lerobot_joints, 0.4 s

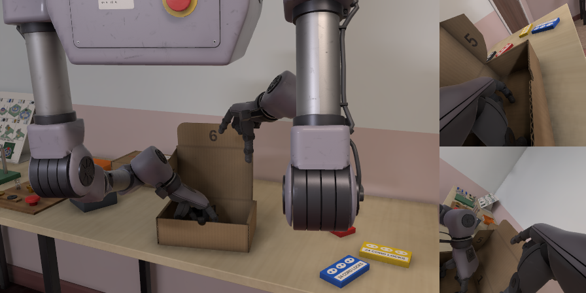R joints -28 3 134 -139 58 136, 325 -61 266, 31 25 -92, 71 58 40, 71, tips 15 -12 123, 26 105 125, 5 43 75, -11 40 66, -27 38 60. L joints -10 -3 84 -146 60 103, 344 51 12, 0 0 -100, -47 88 0, 41, tips 15 -8 118, 24 -85 120, 5 -44 74, -11 -40 66, -27 -38 59. Torso joints 587. Base. Camera -650 -213 533, 94 19 -27, 19 -98 -1
{"right_j1.pos": -28.0, "right_j2.pos": 2.8, "right_j3.pos": 133.5, "right_j4.pos": -138.9, "right_j5.pos": 57.6, "right_j6.pos": 136.2, "right_grip.pos": 74, "right_thumb_x.pos": 14.7, "right_thumb_y.pos": -12.5, "right_thumb_z.pos": 122.7, "right_index_x.pos": 25.8, "right_index_y.pos": 104.7, "right_index_z.pos": 124.6, "right_middle_x.pos": 5.0, "right_middle_y.pos": 43.3, "right_middle_z.pos": 74.5, "right_ring_x.pos": -11.3, "right_ring_y.pos": 40.2, "right_ring_z.pos": 66.2, "right_little_x.pos": -27.1, "right_little_y.pos": 37.8, "right_little_z.pos": 60.0, "left_j1.pos": -10.2, "left_j2.pos": -3.3, "left_j3.pos": 83.7, "left_j4.pos": -145.6, "left_j5.pos": 60.0, "left_j6.pos": 102.8, "left_grip.pos": 43, "left_thumb_x.pos": 15.1, "left_thumb_y.pos": -7.8, "left_thumb_z.pos": 118.4, "left_index_x.pos": 24.1, "left_index_y.pos": -84.9, "left_index_z.pos": 119.7, "left_middle_x.pos": 5.0, "left_middle_y.pos": -43.6, "left_middle_z.pos": 73.9, "left_ring_x.pos": -11.3, "left_ring_y.pos": -40.2, "left_ring_z.pos": 66.2, "left_little_x.pos": -27.1, "left_little_y.pos": -38.0, "left_little_z.pos": 59.1, "t1.pos": 587.5, "forward.pos": 0.0, "left.pos": 0.0, "turn_left.pos": 0.0}

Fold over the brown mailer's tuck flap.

{"right_j1.pos": -20.6, "right_j2.pos": -0.8, "right_j3.pos": 123.0, "right_j4.pos": -130.0, "right_j5.pos": 47.0, "right_j6.pos": 127.3, "right_grip.pos": 74, "right_thumb_x.pos": 14.8, "right_thumb_y.pos": -12.6, "right_thumb_z.pos": 122.7, "right_index_x.pos": 26.0, "right_index_y.pos": 104.9, "right_index_z.pos": 125.0, "right_middle_x.pos": 5.0, "right_middle_y.pos": 43.3, "right_middle_z.pos": 74.6, "right_ring_x.pos": -11.3, "right_ring_y.pos": 40.2, "right_ring_z.pos": 66.3, "right_little_x.pos": -27.1, "right_little_y.pos": 37.8, "right_little_z.pos": 60.0, "left_j1.pos": -10.6, "left_j2.pos": -3.1, "left_j3.pos": 81.6, "left_j4.pos": -144.7, "left_j5.pos": 58.1, "left_j6.pos": 101.0, "left_grip.pos": 51, "left_thumb_x.pos": 15.3, "left_thumb_y.pos": -2.7, "left_thumb_z.pos": 119.9, "left_index_x.pos": 24.2, "left_index_y.pos": -90.7, "left_index_z.pos": 120.8, "left_middle_x.pos": 5.0, "left_middle_y.pos": -43.5, "left_middle_z.pos": 73.8, "left_ring_x.pos": -11.1, "left_ring_y.pos": -40.3, "left_ring_z.pos": 66.2, "left_little_x.pos": -26.9, "left_little_y.pos": -38.1, "left_little_z.pos": 59.1, "t1.pos": 586.4, "forward.pos": 0.0, "left.pos": 0.1, "turn_left.pos": 0.0}
